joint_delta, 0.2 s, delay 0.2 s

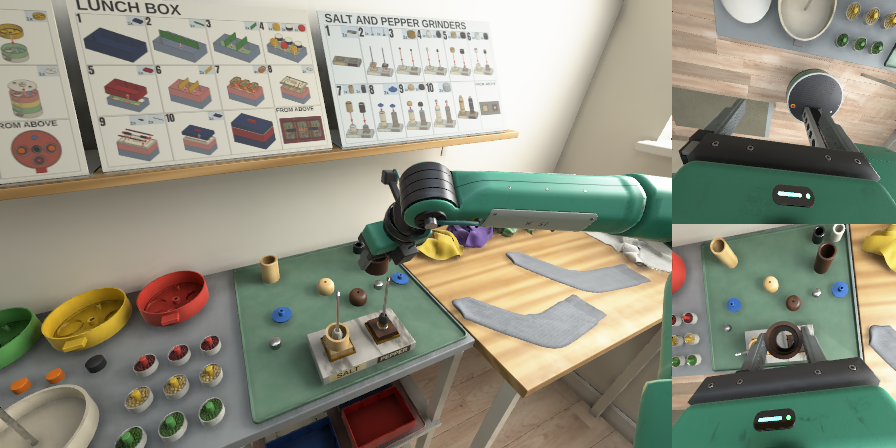R joints 119 65 -105 131 -100 77 64, 519 -273 229, 50 3 -87, 6 -100 0, 49. L joints 139 80 -98 128 123 -116 55, 335 383 335, 0 0 -100, 0 -100 0, 110. Torso joints 602. Base. Head -22 30. Camera 138 -33 568, 80 -32 -50, -37 -93 0

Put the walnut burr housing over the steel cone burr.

R507533496523498522515490 L500500500499500500500500 B500500500 E500500
